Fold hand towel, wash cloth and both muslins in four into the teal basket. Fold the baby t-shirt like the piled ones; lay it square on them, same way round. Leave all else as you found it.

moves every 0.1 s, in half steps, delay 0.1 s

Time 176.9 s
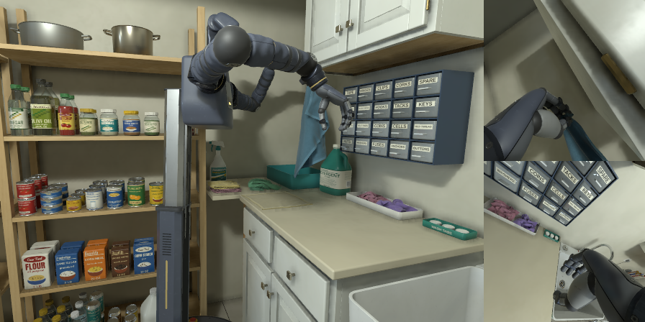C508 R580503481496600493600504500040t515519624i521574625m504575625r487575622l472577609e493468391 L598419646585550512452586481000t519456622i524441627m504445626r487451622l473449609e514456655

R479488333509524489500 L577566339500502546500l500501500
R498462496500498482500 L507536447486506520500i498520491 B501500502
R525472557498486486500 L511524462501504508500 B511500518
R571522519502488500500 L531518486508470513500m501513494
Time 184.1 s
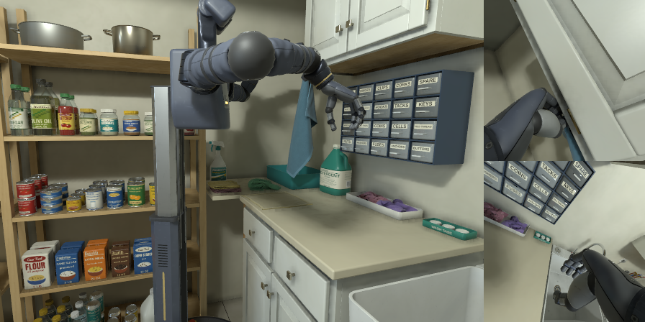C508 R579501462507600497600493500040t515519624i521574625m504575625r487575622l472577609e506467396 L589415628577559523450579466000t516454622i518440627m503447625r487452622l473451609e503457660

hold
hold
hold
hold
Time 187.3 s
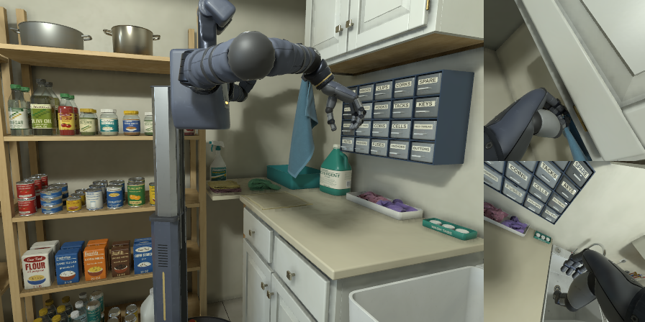C508 R579501462507600497600493500040t515519624i521574625m504575625r487575622l472577609e506467396 L588415631577559523450579466000t516454622i518440627m503447625r487452622l473451609e500457661

hold
hold
hold
hold
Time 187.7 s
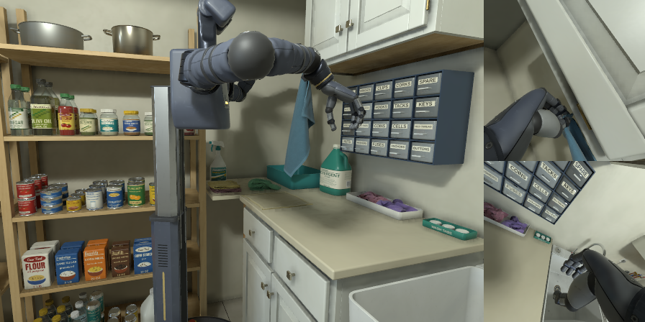C508 R579501462507600497600493500040t515519624i521574625m504575625r487575622l472577609e506467396 L588415632577559523450579466000t516454622i518440627m503447625r487452622l473451609e498457661

R500502500 L498502500
R498508500e502512500 L498508502e502512500
R498520500e502524500 L498520500e504524500
R500532500e500534500 L500530500e504534500
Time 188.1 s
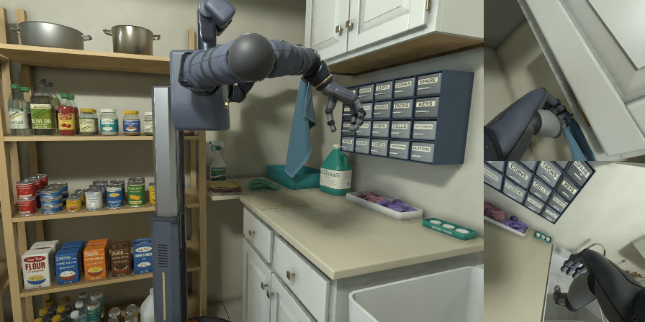C508 R579502462507600497600493500040t515519624i521574625m504575625r487575622l472577609e506468396 L587417632577559523450579466000t516454622i518440627m503447625r487452622l473451609e498458661

R502542500e500540500 L502540500e502542500
R500550500e500548500 L500550500e498546500
R500556500e500552500 L498556500e492548501
R498554500e500550500 L498552500e494546501
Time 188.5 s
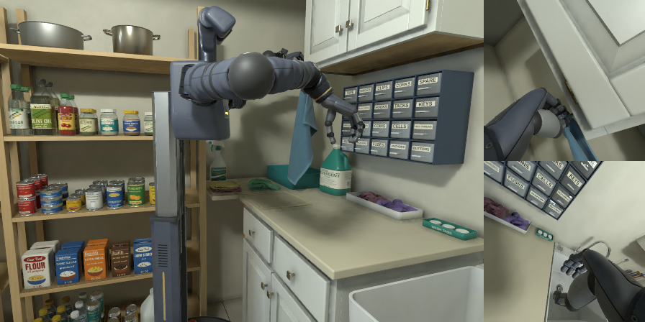C508 R579512462507600497600493500040t515519624i521574625m504575625r487575622l472577609e506476396 L588427632577559523449579466000t516454622i518440627m503447625r487452622l473451609e497467661

R498550500e500548500 L498548500e498546500
R500544498e500546500 L498544498e502546500
R500546498e500546500 L500546498e500546500
R500546500e500546500 L500546498e502544500
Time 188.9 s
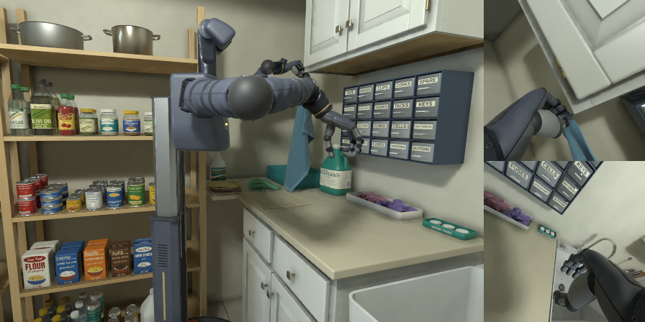C508 R579523462507600497600493500040t515519624i521574625m504575625r487575622l472577609e506487396 L587437632577559523450579466000t516454622i518440627m503447625r487452622l473451609e496477662

R500544500e500544500 L500544500e502544500
R500542500e500542500 L500542500e502542500
R498538500e500540500 L500538500e504540500
R498538500e500540500 L498536500e502540500
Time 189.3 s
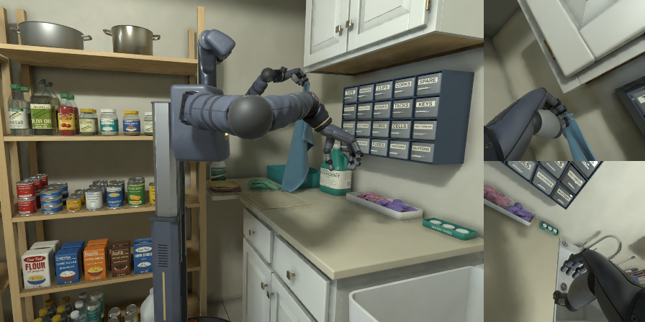C508 R579533462507600497600493500040t515519624i521574625m504575625r487575622l472577609e506497396 L588447632577559523450579466000t516454622i518440627m503447625r487452622l473451609e496487662

R500542500e500540500 L498540500e500540500
R500540500e500540500 L500540500e502540500
R500538500e500538500 L500538498e502538500
R500536500e500538500 L500536500e502536500
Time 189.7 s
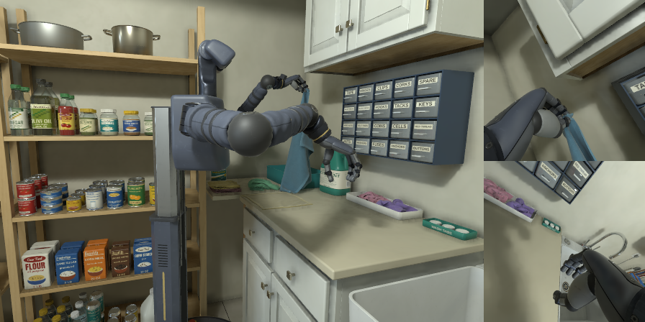C508 R579541462507600497600493500040t515519624i521574625m504575625r487575622l472577609e506505396 L588456632577559523450579466000t516454622i518440627m503447625r487452622l473451609e496495662

R500536500e500536500 L498534500e500536500
R500534498e500536500 L498534500e502536500
R498530500e500534500 L500530500e508536499
R498520500e502528500 L500520500e514532496
